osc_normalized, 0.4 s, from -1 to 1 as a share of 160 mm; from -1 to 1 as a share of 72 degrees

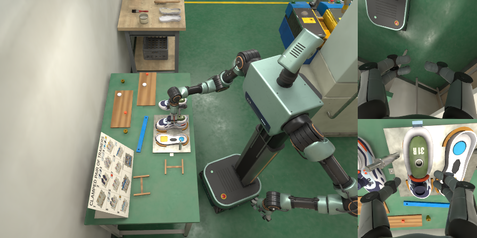R 431 -353 980, 2 1 -100, 33 94 1, 68, tips 0 -43 145, 12 42 147, -12 41 147. L 201 381 952, 0 -1 -100, -18 98 -1, 25, tips 0 22 129, 12 -20 130, -12 -20 131. Base. Camera 739 481 2323, -21 -50 -84, -93 35 2

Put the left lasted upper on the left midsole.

[-0.165, -0.401, 0.319, -0.005, 0.007, 0.007, -0.09, 0.000, 0.000, 0.000, 0.000, 0.000, 0.000, 0.000, 0.000, 0.000, 0.001, 0.002, -0.001, 0.000, 0.000, 0.000, 0.60, 0.000, 0.000, 0.000, 0.000, 0.000, 0.000, 0.000, 0.000, 0.000, 0.000, 0.000, 0.000]
